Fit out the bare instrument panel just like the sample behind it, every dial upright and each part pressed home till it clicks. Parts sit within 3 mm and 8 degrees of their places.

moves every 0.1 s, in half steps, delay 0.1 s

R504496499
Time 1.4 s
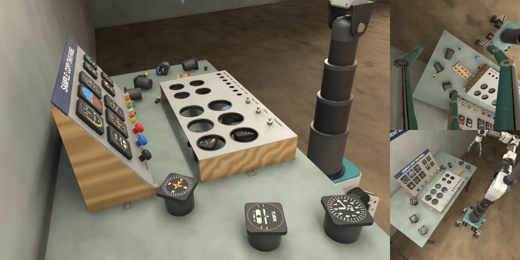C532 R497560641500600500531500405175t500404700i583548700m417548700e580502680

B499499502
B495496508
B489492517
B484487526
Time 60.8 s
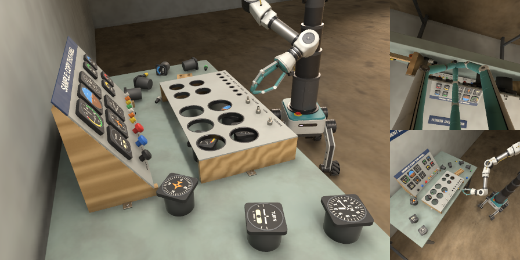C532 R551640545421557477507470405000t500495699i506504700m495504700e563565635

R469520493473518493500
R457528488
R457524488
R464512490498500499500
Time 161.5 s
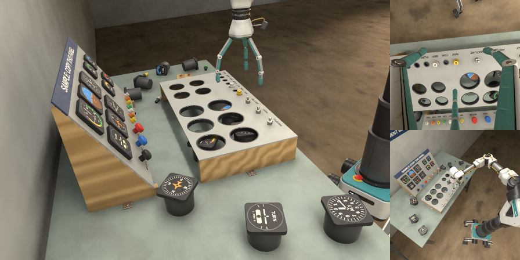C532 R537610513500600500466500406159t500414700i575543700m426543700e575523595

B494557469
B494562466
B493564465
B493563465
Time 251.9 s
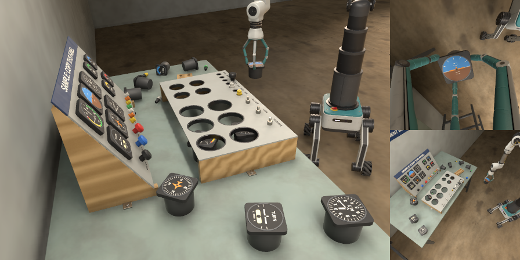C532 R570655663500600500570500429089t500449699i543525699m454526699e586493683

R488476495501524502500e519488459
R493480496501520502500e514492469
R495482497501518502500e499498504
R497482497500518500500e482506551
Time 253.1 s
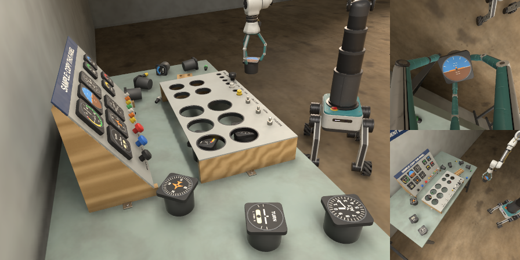C532 R566646659501600500536500407089t500449699i543525699m454526699e578505720

R504480493501518502500t499529496e505616601
R504482493501514502500t499529496i472481493e509604579
R507484494499512502500t499529496e509582552
R506484492498510501500t499529496e507556529
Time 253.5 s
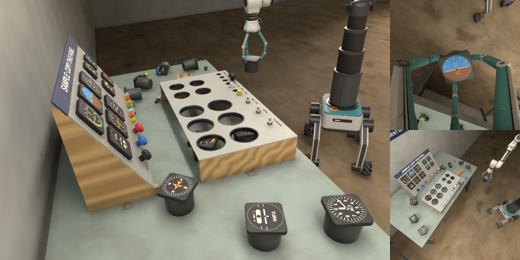C532 R566644658500600501527500404089t500449699i543525699m454526699e579521734

R508484491500510500500t499529496e505536517
R509484489500508500500t499529496e503528510
R513484486500508500500t499529496e502524506
R517482480t499529496
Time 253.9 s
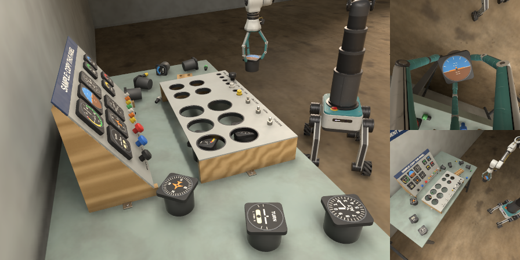C532 R567643656500600500522500402089t500449699i543525699m454526699e580526736

R522480477500504500500t499529496m536473491e506540505
R529480471t499529496
R533476463t499529496e495508476
R541478457500498500500t499529496e495512476
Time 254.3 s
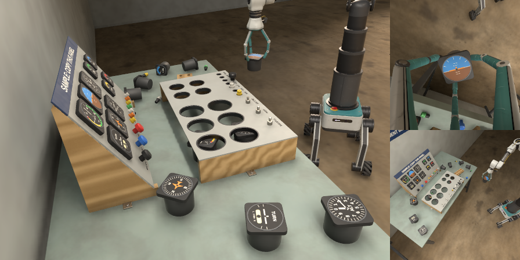C532 R571640652501600501520500402089t500449699i543525699m454526699e580533737

R544472452498496501500t499529496i472481494e495516468
R547466447498494501500t499529496e496520472
R549464446498490501500t499529496e497526470
R547464449498488501500t499529496m536472491e497524470
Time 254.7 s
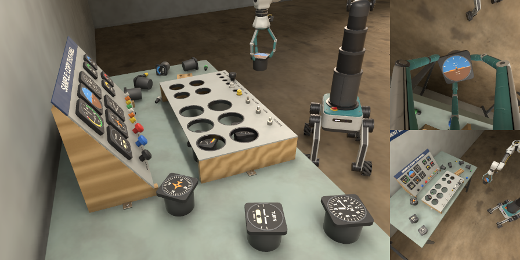C532 R578637644500600500523500403089t500449699i543525699m454526699e580536732

R544462452500488500500t499529497e498524465
R543462454500488500500t499529496e498522465
R541462457500488500500t499529496e498518465
R538462460500486500500t499529496m537473491e498516465
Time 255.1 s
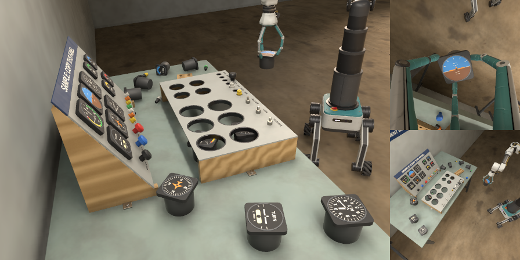C532 R584631636500600500530500405089t500448699i543524699m454526699e579540726

R535464465500486500500t499529496i472482494e498510471
R532464468498488501500t499529496e498504471
R529466473498490501500t499529496m536473491e498502473
R524468476498490501500t499529496e499502475
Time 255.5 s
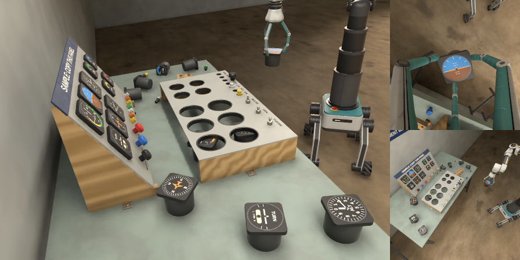C532 R589627630500600500537500407089t500448699i543524699m454526699e579542721

R521472479500492500500t499529496e499502482
R518476484500492500500t499529496e499500484
R515480487500494500500t499529496e499498488
R512484492t499529496m536472491
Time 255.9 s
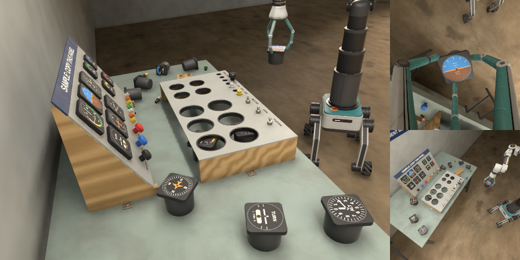C532 R592623627500600500541500409089t500448699i543524699m454526699e579542718

Rt499529496
Rt499529496
Rt499530496m536473491
Rt499530496
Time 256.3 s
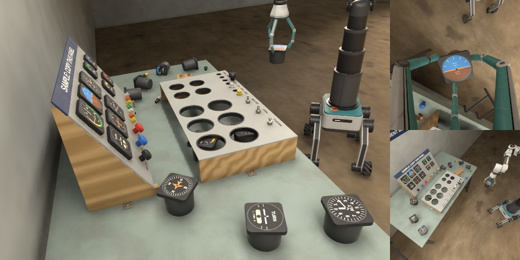C532 R593623627500600500541500409089t500448699i543525699m454525699e579542717

Rt499530496m537473491
Rt499529496i472480494
Rt499529496
Rt499530496m536474491
Rt499530496
R504494501t499530496i473480494m537474491
Rt499530496
Rt499530496
Rt499530496
Rt499530496
Rt499530496
Rt499530496
R502470501t499530496
R502442501t499530496
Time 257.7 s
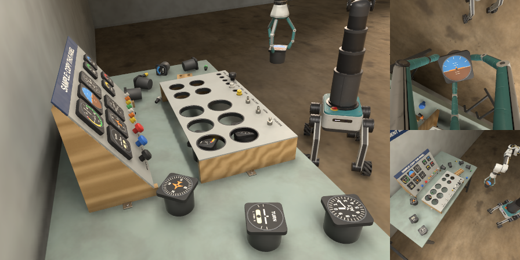C532 R593622626500600500541500409089t500448699i543525699m454525700e579542717

R502420501t499530496i472479493
R505414503t499530496
R505414503t499530496
R504416501t499530496m537473490
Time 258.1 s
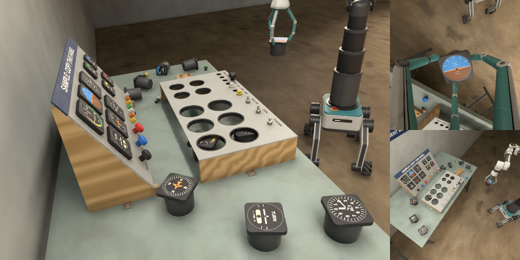C532 R593610627500600500541500409089t500448699i543524699m455525700e578539717

R504414501t499530496
R504412501t499530496m536474491
R502430501t499530496m535474491
R502456501t499530496
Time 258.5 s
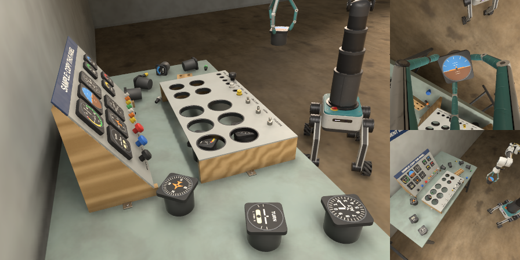C532 R593597626500600500541500409089t500448699i544524699m455525699e578536716

Rt499530496
Rt499530496m536474491
Rt499530496
Rt499530496
Rt499530496i472480494 B501500500
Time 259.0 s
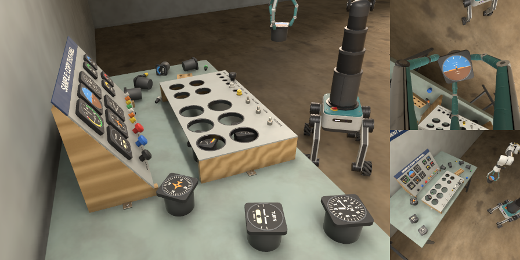C532 R593595627500600500541500409089t500448699i544524699m455526699e578536716

Rt499530496m535473491 B505500499
Rt499530496 B510501498
Rt499530496 B517503496
Rt499530496 B523504495
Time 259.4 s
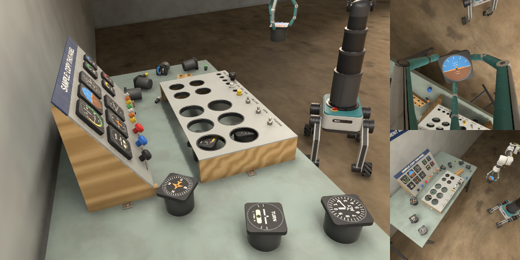C532 R591595624500600500541500409089t500448699i544524699m455525699e577536713

Rt499530496 B530505494
Rt499530496 B535506493
Rt499530496 B541506492
Rt499530496 B546507491
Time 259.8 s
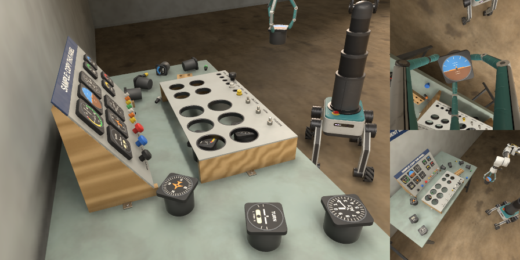C532 R588595612500600500539500408089t500448699i544524699m455525699e575536701

Rt499530496 B551508489
Rt499530496 B555508488
Rt499530496 B559509488
Rt499530496 B562509487
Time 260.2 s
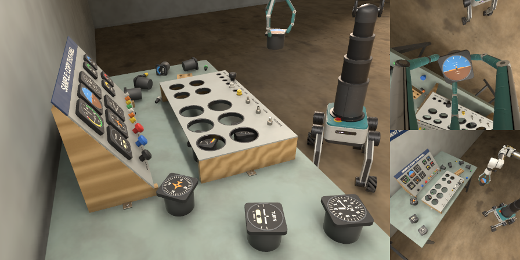C532 R581595593500600500536500407089t500448699i544524699m455525699e571536683

Rt499530496 B566510486
Rt499530496 B569510486
Rt499530496 B571511486
Rt499530496 B572511485
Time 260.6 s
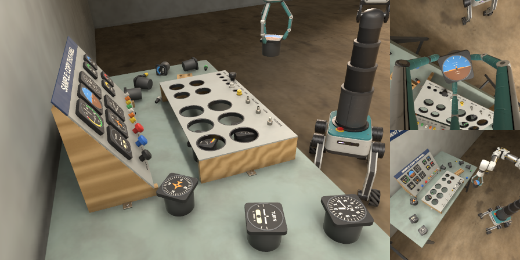C532 R571595570500600500532500405089t500448699i544524699m455525699e565536661

Rt499530496 B573511485
Rt499530496 B574511485
Rt499530496 B574511485
Rt499530496 B574511485
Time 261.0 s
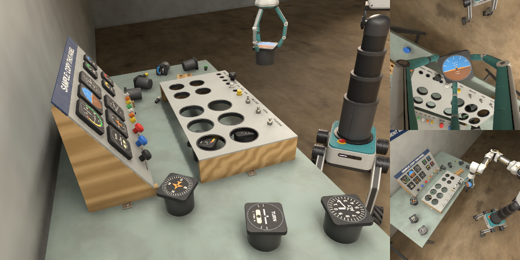C532 R559595546500600500528500404089t500448699i544524699m455525699e557536637

Rt499530496 B573511485
Rt499530496 B571510485
Rt499530496 B568510486
Rt499530496 B566510486
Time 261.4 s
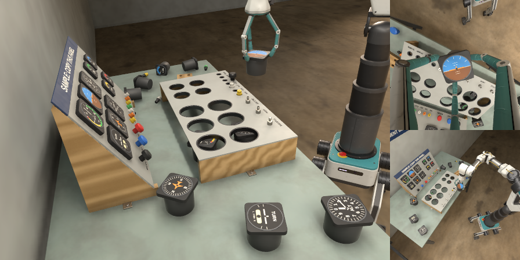C532 R547595523500600500523500403089t500448699i544524699m455525699e549536614

Rt499530496 B563510487
Rt499530496 B559509488
B555508489
B551507489
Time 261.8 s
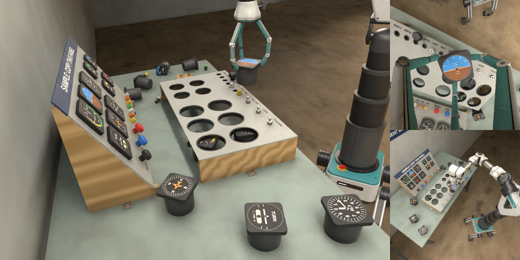C532 R536595504500600500520500402089t500448699i544524699m455525699e541536595

B546507490
B540507492
B535506493
B529504494
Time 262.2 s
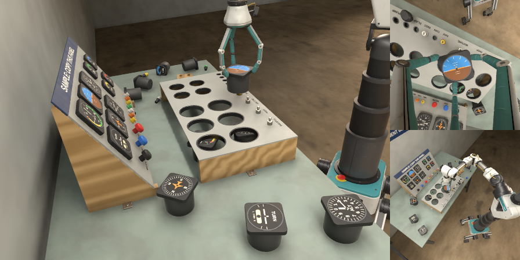C532 R528595491500600500517500401089t500448699i544524699m455525699e535536582

B523503495
B517503497
B511502498
hold
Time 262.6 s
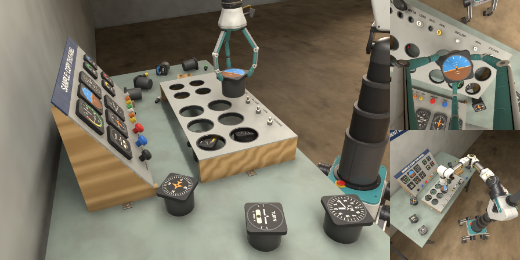C532 R524595485500600500516500401089t500448699i544524699m455525699e533536576

hold
hold
hold
hold
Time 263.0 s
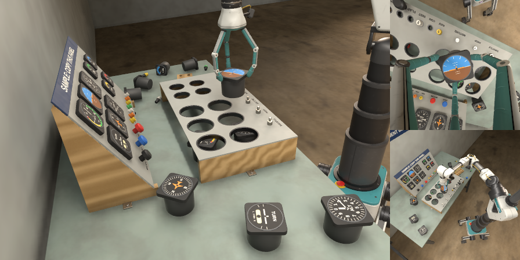C532 R524595486500600500516500401089t500448699i544524699m455525699e533536576

hold
hold
R530484483500494500500
R560472462500488500500
R584464430500480500500t499530497m535472491
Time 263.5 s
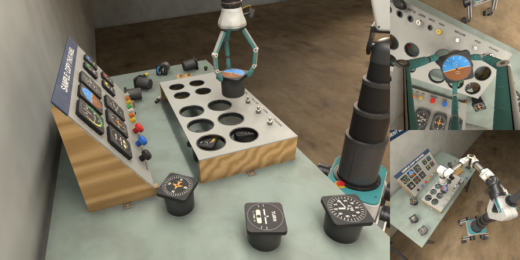C532 R526594484500600500518500402089t500448699i544524699m455525699e532537573

R589462407500474500500t499530496e483530399
R576468396500470500500e482514391
R555478396500468500500e485494394
R533486401500468500500e490488403
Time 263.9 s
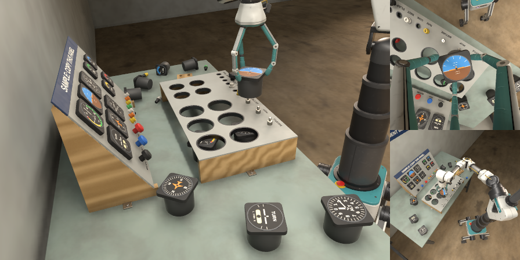C532 R538590470500600500531500405090t500448699i544524699m455525699e529540555

R520490398498466501500e494480408
R516494385498462501500e498474394
R516494370498458501500e504472384
R515494373498458501500e510480385
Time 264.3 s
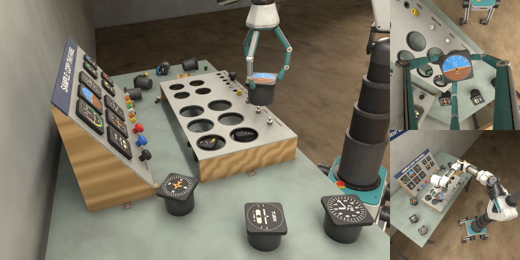C532 R542589453501600501550500413090t500448699i544524699m455525699e529537538

R514494383498462501500
R509500395499464502500
R506512398499464502500
R494538395498460501500
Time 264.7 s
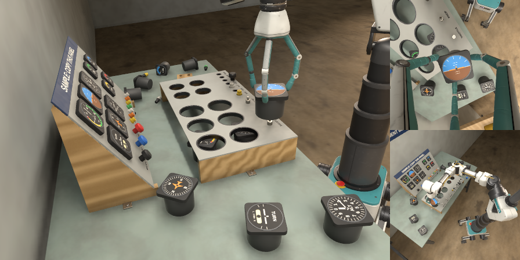C532 R543589433500600501567500426090t500448699i544524699m455525699e532536520

R483568392498456501500
R471596402498456501500
R463616415499458502500
R456624428497460503500e540538436
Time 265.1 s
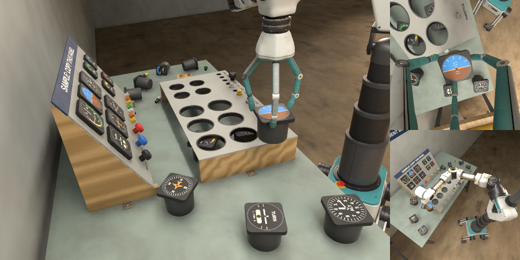C532 R540601416501600501583500444090t500448699i544524699m455525699e539541506

R455626438497464503500e544544437
R461614453497470503500e541544448
R473598466499478502500
R485576484
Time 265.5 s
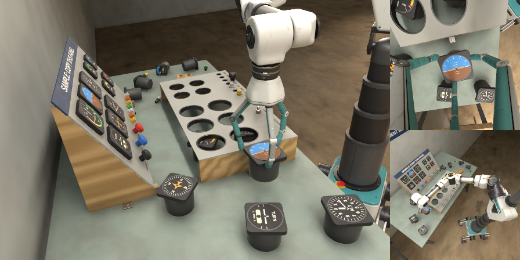C532 R533621406500600501592500462090t500448699i544524699m455525699e546547497

R494554493t499523498i479485496m527479494
R500530500498498501500t500508499i493495499m509493499
Rt500499500i501500500m499500500
Rt500499500i501501500m499500500
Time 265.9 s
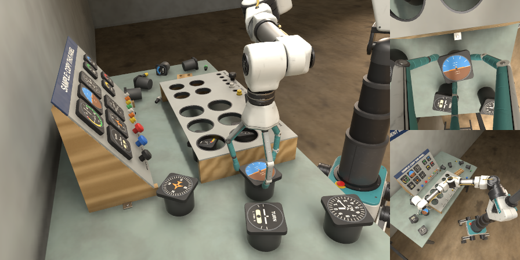C532 R531631404500600500594500465091t500446699i544524699m454525699e548550495

Rt500499500i501501500m499501500
Rt500499500i502501500m498501500
Rt500497500i503502500m497502500
hold
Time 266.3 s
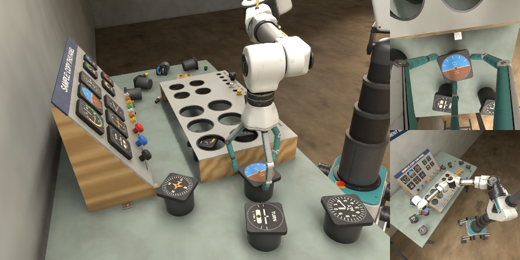C532 R531631404500600500594500466097t500443699i546526699m452526699e548550495

hold
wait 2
R502496501
R502488501i502502500
R501460504498502501500t500501500m499501500
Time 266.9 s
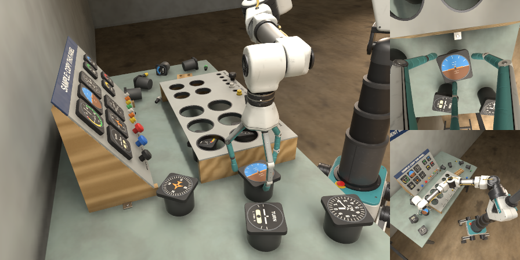C532 R531631404500600500594500465101t500441699i548527699m450528699e548550495

R497432511496508501500t500499500i503502500m498502500
R490422528490518503500t500498500i503502500m497502500
R481434547486528502500m498502500
R474452566480538502500t500495500i505503500m496503500
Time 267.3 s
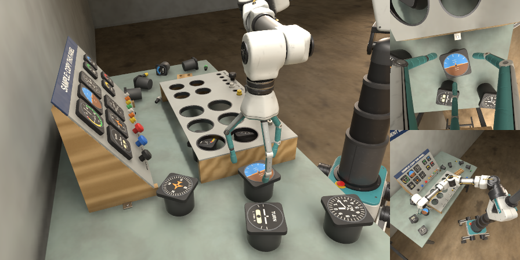C532 R530621406499600497592500460107t500440699i552530699m448529700e542548502

R469466578476546503500t500498500i502501500m498501500
R463472588470556503500t500494500i506503500m494503500
R459474595466560499500t500498500i502501500m498501500e458506662
R463476592466558498500t500493500i506504500m494504500e468500653
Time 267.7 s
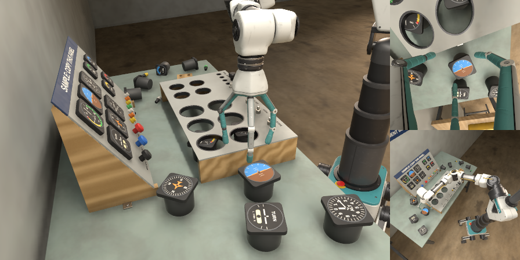C532 R524616418495598483578494438118t500434699i557532699m443532700e534550525

R466476583470550496500t500498500i502501500m498501500
R471480577472546496500t500493500i506504500m494504500
R468478576471548492500t500498500i502501500m498501500
R464478584466550491500t500493500i506504500m494504500
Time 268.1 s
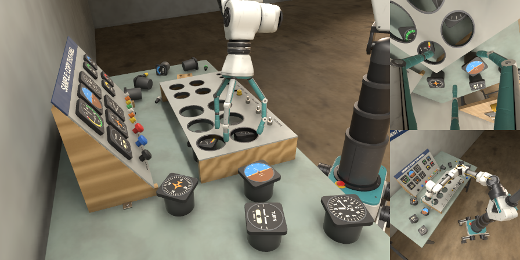C532 R517613430489594468557480420130t500428699i562536699m438536700e531549548

R461478588463552488500t500498500i502501500m498501500
R464478584465548487500t500493500i506504500m494504500
R470480576469542486500t500497500i502501500m498501500
R469480578466542485500t500493500i506504500m494504500
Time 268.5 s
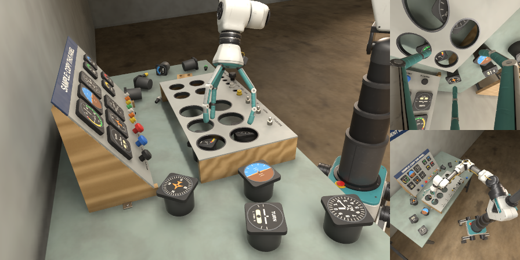C532 R510609443484587454531460413143t500422699i567539700m433539700e532544570

R463480586461546480500t500497500i503501500m497502500
R457476600455552476500t500493500i507504500m493504500
R456474605452552472500t500497500i503501500m497501500
R459476595455546474500t500493500i506504500m494503500
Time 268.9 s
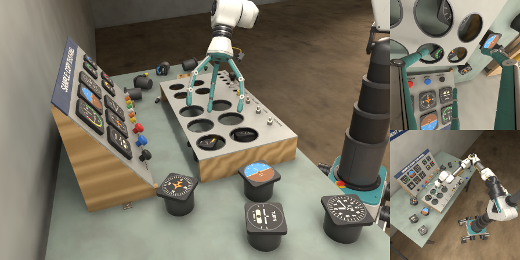C532 R503605456479578441502440420157t500415699i574542700m426543700e538530590

R469480578462538478500t500490500i509505500m491505500
R482486553475524485500t500491500i508505500
R494492531485514490500
hold
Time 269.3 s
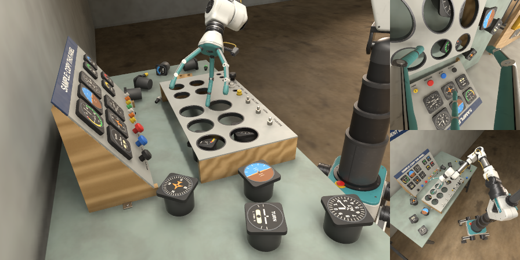C532 R497602468474568431479427435175t500404699i583548699m417548700e542518599

hold
R502496501
hold
hold
hold
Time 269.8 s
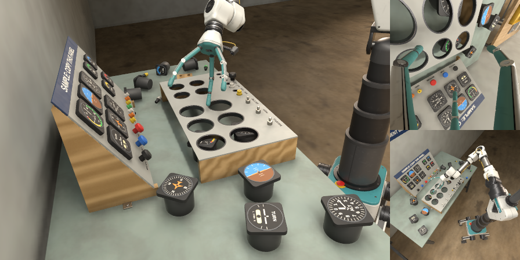C532 R497602469474567430477426437175t500404699i583548700m417548700e543517599

R504486501
R504474501
R504462501
R502462501
R504472499
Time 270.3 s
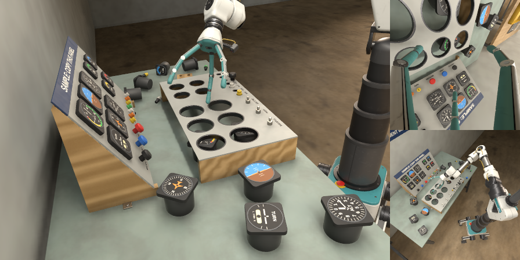C532 R497598469474567430477426437175t500404699i583548700m417548700e543515600

hold
hold
hold
R502496501
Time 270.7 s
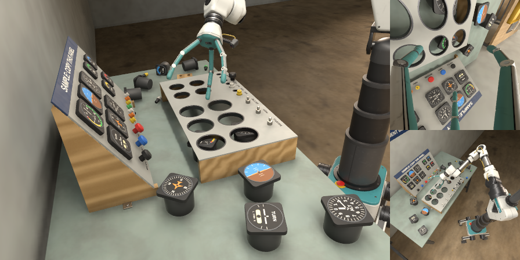C532 R497596469474567430477426437175t500404699i583548700m417548700e543514600

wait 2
B501502501
B504507506
B508515512
B512524518
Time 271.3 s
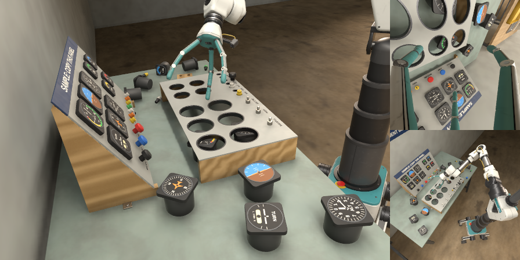C532 R498596466475567430478426437175t500404699i583548700m417548700e544514595

B515533523
B519540529
B522546534
B525551538
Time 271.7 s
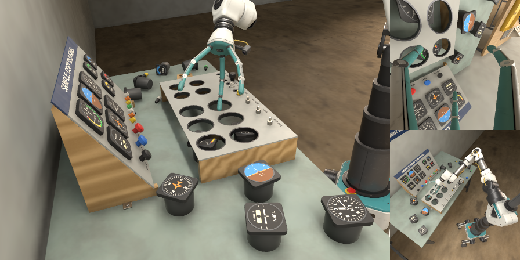C532 R512595439480567428483426436175t500404699i583548700m417548700e548515569

B527555542
B528558545
B529561547
B530564548
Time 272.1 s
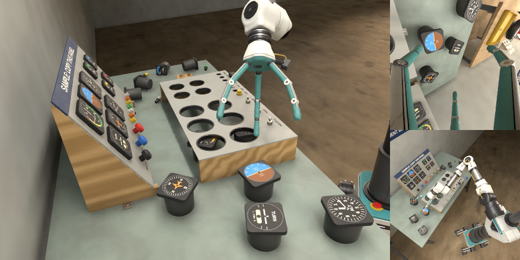C532 R538596397490567426491426434175t500404699i583548700m417548700e557515530

B531565549
B530564548
B529562547
B528559545
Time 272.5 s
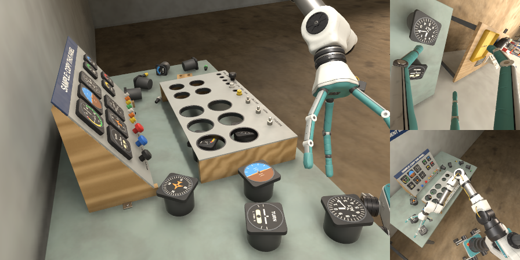C532 R574596353500567426501426433175t500404699i583548700m417548700e574514489

B526555541
B524549537
B521544534
B518537529
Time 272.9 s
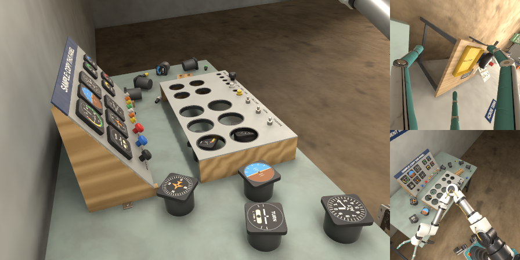C532 R609595322509567426509426434175t500404699i583548700m417548700e591514458

B515530523
B511522517
B507515511
hold
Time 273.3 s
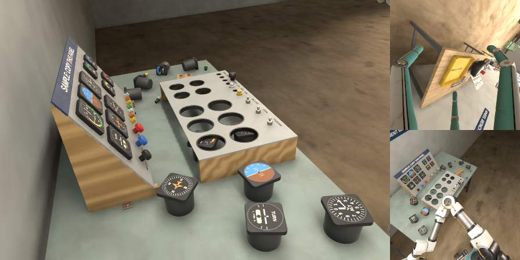C532 R629596307514567427513426434175t500404699i583548700m417548700e601514444

hold
hold
hold
hold
